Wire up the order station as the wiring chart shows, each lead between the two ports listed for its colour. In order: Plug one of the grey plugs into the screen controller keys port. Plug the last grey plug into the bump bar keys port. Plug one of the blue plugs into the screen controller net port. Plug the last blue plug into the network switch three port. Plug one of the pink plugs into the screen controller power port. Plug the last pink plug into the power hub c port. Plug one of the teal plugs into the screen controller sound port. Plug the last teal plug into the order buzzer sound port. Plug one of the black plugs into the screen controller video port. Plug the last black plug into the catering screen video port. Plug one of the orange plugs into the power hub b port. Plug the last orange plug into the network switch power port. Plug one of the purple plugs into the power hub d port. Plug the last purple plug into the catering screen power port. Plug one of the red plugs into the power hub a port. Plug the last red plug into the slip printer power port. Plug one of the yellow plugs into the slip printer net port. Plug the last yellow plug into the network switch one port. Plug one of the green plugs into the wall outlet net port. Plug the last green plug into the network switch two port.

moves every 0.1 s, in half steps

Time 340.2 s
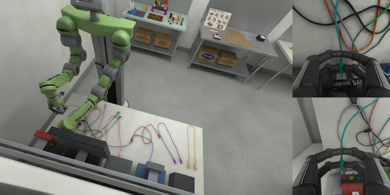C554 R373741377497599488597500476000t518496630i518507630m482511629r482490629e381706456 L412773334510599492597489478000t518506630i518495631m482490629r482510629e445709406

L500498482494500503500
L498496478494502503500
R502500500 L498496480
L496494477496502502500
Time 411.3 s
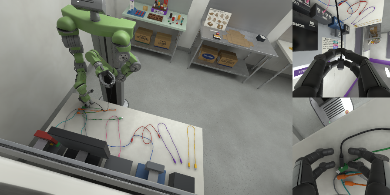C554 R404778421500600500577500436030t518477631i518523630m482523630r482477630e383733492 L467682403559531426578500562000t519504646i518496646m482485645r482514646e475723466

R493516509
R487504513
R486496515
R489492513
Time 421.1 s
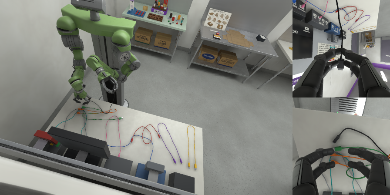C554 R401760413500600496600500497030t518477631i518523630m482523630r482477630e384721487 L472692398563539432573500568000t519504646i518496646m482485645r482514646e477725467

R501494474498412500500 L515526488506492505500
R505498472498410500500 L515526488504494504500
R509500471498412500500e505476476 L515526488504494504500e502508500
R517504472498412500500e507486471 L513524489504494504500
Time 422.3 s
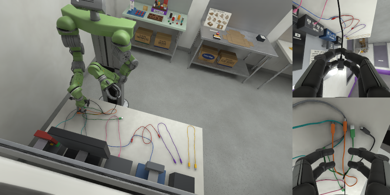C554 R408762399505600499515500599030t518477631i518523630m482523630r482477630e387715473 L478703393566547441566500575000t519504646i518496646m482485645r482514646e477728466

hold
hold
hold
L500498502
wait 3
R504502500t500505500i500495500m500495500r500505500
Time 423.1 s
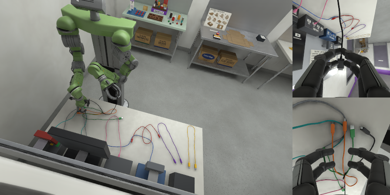C554 R408762399505600499515500599030t518477631i518523630m482523630r482477630e387715474 L478703393566547441566500575000t519504646i518496646m482485645r482514646e477728466

R510508499
R519514496502502502500i500495500r500505500
R523520492502504504500t500503500i500495500m500495500r500505500
R527522489499506506500i500495500m500495500r500505500
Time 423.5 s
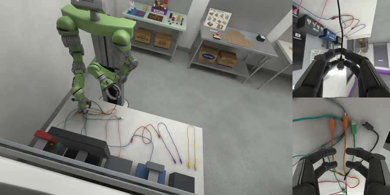C554 R412766398503600500517500599018t518482631i518517630m482517630r482483630e389716471 L478703393566547441566500575000t519504646i518496646m482485645r482514646e477728466

R529524489499506506500t500503500i500495500r500505500
R527524491t500503500i500495500m500495500r500505500
R521526494500502502500t500504500i500495500m500495500r500505500
R512526497t500504500i500495500r500505500
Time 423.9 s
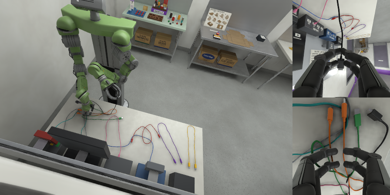C554 R417771396500600500520500598009t518486631i518511630m482512630r482489631e391718468 L478703393566547441566500575000t519504646i518496646m482485645r482514646e477728466

R506526501t500504500i500495500m500495500r500505500
R504524500t500504500i500495500m500495500r500505500
R502524502t500504500i500495500m500495500r500505500
R502522502t500505500i500495500m500495500r500505500
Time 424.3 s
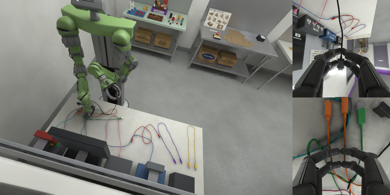C554 R417777396500600500520500598000t518491631i518506631m482507631r482494631e391720468 L478703393566547441566500575000t519504646i518496646m482485645r482514646e477728466

R502520502t500505500i500495500m500495500r500505500
R502518500t500505499i500495499m500494499r500506499
R500514500t500506499i500495499m500493499
R500510502
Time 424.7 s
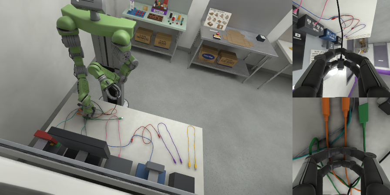C554 R418780395500600500520500598000t518494633i518505633m482506633r482494633e392722468 L478703393566547441566500575000t519504646i518496646m482485645r482514646e477728466

R500506502t500506499
Rt500507495i500489493m500489493r500511493
R498506502t500516486i500476480m500476481r500525480
Rt500523477i500466466m500467467r500534466
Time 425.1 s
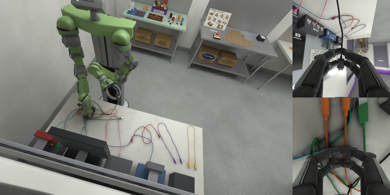C554 R418781395500600500520500598000t518495632i518505631m482505631r482496632e391722468 L478703393566547441566500575000t519504646i518496646m482485645r482514646e477728466

Rt500524476i500465463m500465464r500535463
Rt500523478i500465465m500465465r500534464
hold
hold
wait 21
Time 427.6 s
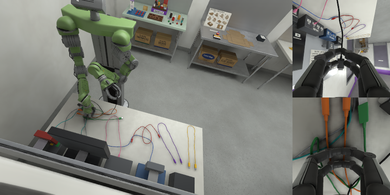C554 R418781395500600500520500598000t518496631i518505631m482505631r482496631e391722468 L478703393566547441566500575000t519504646i518495646m482485645r482514646e477728466

L502492500
L508484497498498498500
L515472490498496498500
L522462486496496496500e482492482
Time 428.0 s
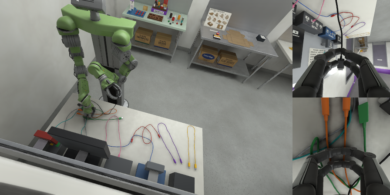C554 R418781395500600500520500598000t518496631i518505631m482505631r482496631e391722468 L480698391567546442565500576000t519504646i518495646m482485645r482514646e475728464

L526454485494496495500e482490478
L526452483494496495500e481490474
L526452483496494496500e479488472
L528450483497494494500e479488470
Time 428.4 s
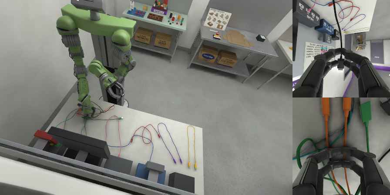C554 R418781395500600500520500598000t518496631i518505631m482505631r482496631e391722468 L486688387571542444562500578000t519504646i518495646m482485645r482514646e471725458

L528450483495496493500e483486470
L528452485494496495500
L528452485494494495500
L528450483495494493500
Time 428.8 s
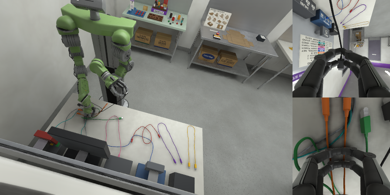C554 R418781395500600500520500598000t518496631i518505631m482505631r482496631e391722468 L492678383575537445559500581000t519504646i518495646m482485645r482514646e468722451

L528450483495496493500
L526452483497496494500
L526452485497496494500
L526454487494496495500
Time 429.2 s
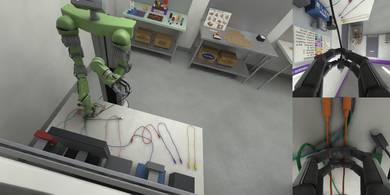C554 R418781395500600500520500598000t518496631i518505631m482505631r482496631e391722468 L498668379578533447556500583000t519504646i518495646m482485645r482514646e465717443

L519466490496498496500
L513480495498498498500
L506490499
L502496502498500498500
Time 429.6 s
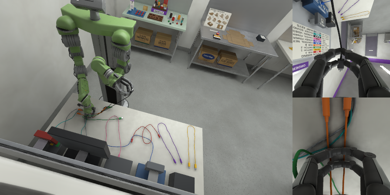C554 R418781395500600500520500598000t518496631i518505631m482505631r482496631e391722468 L500664378579532448555500583000t519504646i518495646m482485645r482514646e465715439

hold
L500498502
hold
hold
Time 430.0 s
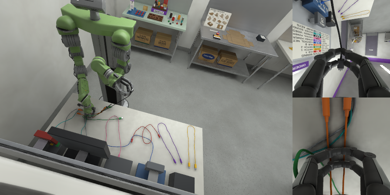C554 R418781395500600500520500598000t518496631i518505631m482505631r482496631e391722468 L500664378579531447555500583000t519504646i518495646m482485645r482514646e465715439

hold
hold
hold
hold
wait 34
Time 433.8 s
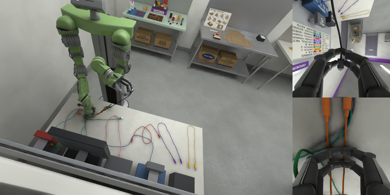C554 R418781395500600500520500598000t518496631i518505631m482505631r482496631e391722468 L500664378579531447555500583000t519504646i518495647m482485645r482514646e465715439

L502492502
L504484500
L506470497498498498500
L509460495498496496500
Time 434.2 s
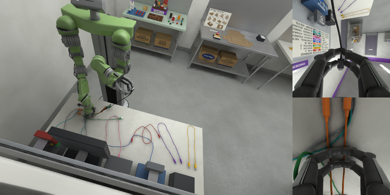C554 R418781395500600500520500598000t518496631i518505631m482505631r482496631e391722468 L501660377580530448554500584000t519504646i518495647m482485645r482514646e464713437

L511452495496496496500
L513448493496496496500
L513446493496496496500
L513446493496496496500
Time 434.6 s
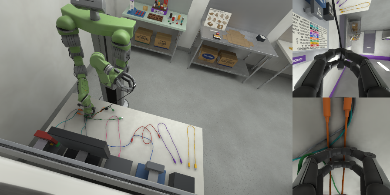C554 R418781395500600499520500598000t518496631i518505631m482505631r482496631e391722468 L504649375582527450552500586000t519504646i518495647m482485645r482514646e462706430

L511448493496498496500
L511448493496498496500
L513448495496496496500
L513448495496496496500
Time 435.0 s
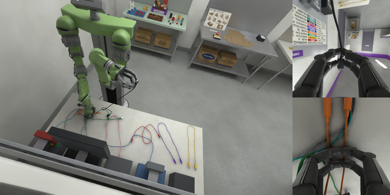C554 R418781395500600499520500598000t518496631i518505631m482505631r482496631e391722468 L507639373584524452549501587000t519504646i518495646m482485645r482514646e461698424

L511450493498498496500
L509454493498498496500
L506466497498498496500
L504478498
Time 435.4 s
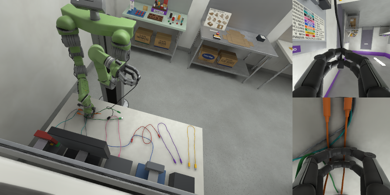C554 R418781395500600500520500598000t518496631i518505631m482505631r482496631e391722468 L508630372586522453548500588000t519504646i518495646m482485645r482514646e461691419

L502488502498500498500
hold
hold
L500500502
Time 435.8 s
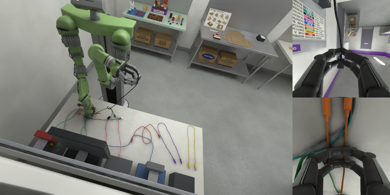C554 R418781395500600500520500598000t518496631i518505631m482505631r482496631e391722468 L508629372586521453548500588000t519504646i518495646m482485645r482514646e461691419

hold
hold
hold
hold
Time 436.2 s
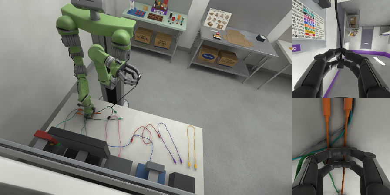C554 R418781395500600500520500598000t518496631i518505631m482505631r482496631e391722468 L509630372586521453548500588000t519504646i518495646m482485645r482514646e461691419

hold
hold
hold
hold
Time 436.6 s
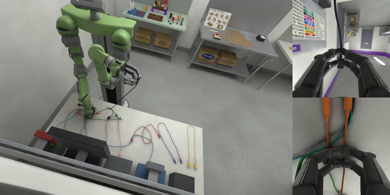C554 R418781395500600500520500598000t518496631i518505631m482505631r482496631e391722468 L509630372586521453548500588000t519504646i518495646m482485645r482514646e461691419

hold
hold
hold
hold
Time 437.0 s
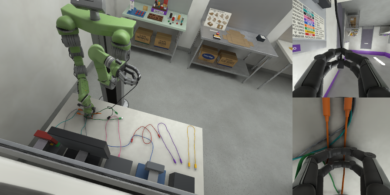C554 R418781395500600500520500598000t518496631i518505631m482505631r482496631e391722468 L509630372586521453548500588000t519504646i518495646m482485645r482514646e461691419

hold
hold
hold
hold
